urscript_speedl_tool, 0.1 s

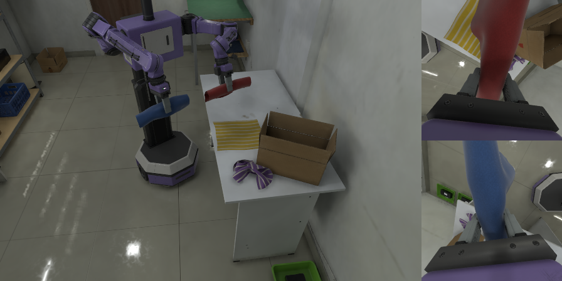R -215 744 1022, 14 98 -16, -63 21 75, 50. L 73 763 1221, 17 95 -25, 53 -31 -79, 50. Base. Camera 1102, -1 68 73, 100 1 0

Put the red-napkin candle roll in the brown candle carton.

speedl(in_tool([0.000, 0.000, 0.000, 0.00, 0.00, 0.00]), a=5) # right
rq_move(147) # right
speedl(in_tool([0.000, 0.000, 0.000, 0.00, 0.00, 0.00]), a=5) # left
rq_move(147) # left
set_base([0.000, 0.000, -0.10])
